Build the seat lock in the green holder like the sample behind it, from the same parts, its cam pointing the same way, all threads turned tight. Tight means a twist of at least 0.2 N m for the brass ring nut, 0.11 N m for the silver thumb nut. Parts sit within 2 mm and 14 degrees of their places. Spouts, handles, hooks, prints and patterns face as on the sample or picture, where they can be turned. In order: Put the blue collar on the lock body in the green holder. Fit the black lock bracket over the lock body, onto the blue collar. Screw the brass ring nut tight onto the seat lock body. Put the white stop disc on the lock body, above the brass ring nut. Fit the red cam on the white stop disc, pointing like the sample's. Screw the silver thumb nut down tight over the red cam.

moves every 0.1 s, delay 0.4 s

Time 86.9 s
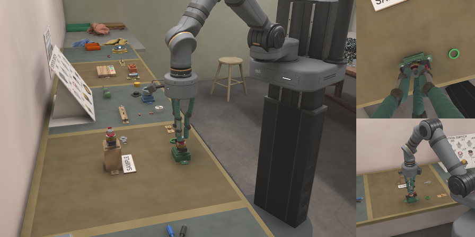C523 R502618491500600500435500576019e536504518

R500495500500456500500
R500496500500447500500
R500499500500445499500
R500500500500444499500
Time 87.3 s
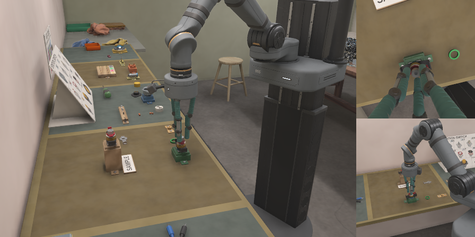C523 R502618491500600500430500571023e536504518

R500500500500445500500
R500500500499445500500
R500500500500445499500
R499500500500445499500
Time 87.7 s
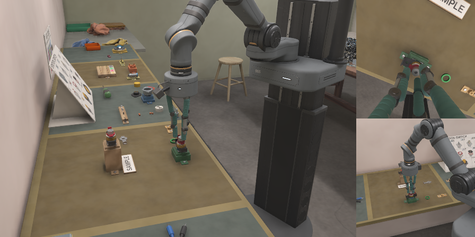C523 R502616491500600500400500499023e535503519

R500501500500445499500e494501507
R500500500499445500500
R500500501499445499500
R500500500500445499500
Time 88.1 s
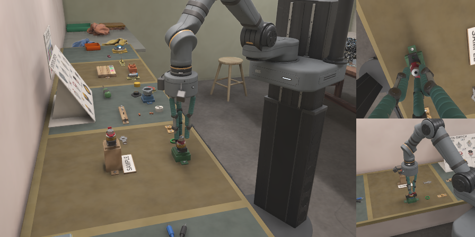C523 R502616491500600501434500425023e534502521

R500500499500445500500
R500500500500445500500
R500500501500445499500
R500500500500445499500
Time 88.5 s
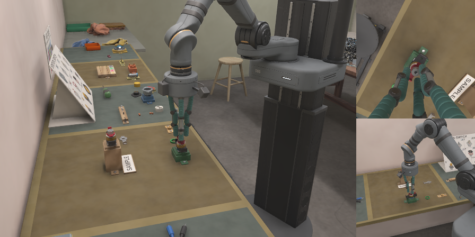C523 R502616491500600500511500401023e532503523

R500500500500444499500
R500500500500444500500
R500500500500445500500
R500500500500445499500
